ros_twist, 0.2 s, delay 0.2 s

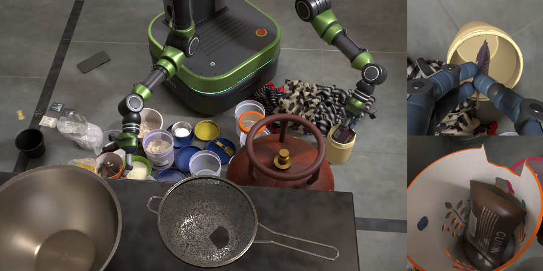R 293 -719 247, 14 -81 -56, -99 -7 -15, 95, tips 0 -57 145, 12 54 146, -12 56 147. L 682 85 182, 0 -6 -100, 12 -99 6, 0, tips 0 8 146, 12 -6 148, -12 -7 148. Camera 1228 -1002 1708, -47 35 -81, 64 77 -4

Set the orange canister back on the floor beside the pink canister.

right_twist: {linear: {x: -0.017, y: -0.045, z: -0.180}, angular: {x: -0.01, y: -0.01, z: -0.02}}
right_gripper: {position: 0.080}
right_thumb: {thumb_x: 0.000, thumb_y: 0.000, thumb_z: 0.000}
right_index: {index_x: 0.000, index_y: 0.000, index_z: 0.000}
right_middle: {middle_x: 0.000, middle_y: 0.000, middle_z: 0.000}
left_twist: {linear: {x: -0.001, y: -0.014, z: -0.056}, angular: {x: 0.00, y: 0.00, z: 0.00}}
left_gripper: {position: 0.000}
left_thumb: {thumb_x: 0.000, thumb_y: 0.000, thumb_z: 0.000}
left_index: {index_x: 0.000, index_y: 0.000, index_z: 0.000}
left_middle: {middle_x: 0.000, middle_y: 0.000, middle_z: 0.000}
